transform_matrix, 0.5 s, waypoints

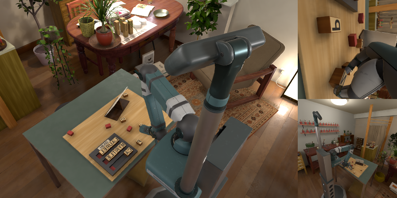R 393 -127 34, 24 -59 -77, 93 38 0, 19, tips 15 22 124, 15 69 125, 7 43 71. Base. Camera -179 559 1247, 45 -53 -72, -75 -66 3
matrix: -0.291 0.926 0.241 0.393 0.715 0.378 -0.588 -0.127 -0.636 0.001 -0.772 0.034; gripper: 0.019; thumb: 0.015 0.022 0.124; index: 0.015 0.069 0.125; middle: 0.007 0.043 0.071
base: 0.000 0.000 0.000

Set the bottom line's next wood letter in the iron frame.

matrix: 0.091 0.996 -0.009 0.394 0.971 -0.091 -0.222 -0.129 -0.222 0.012 -0.975 0.033; gripper: 0.004; thumb: 0.016 0.027 0.123; index: 0.015 0.064 0.125; middle: 0.007 0.043 0.069
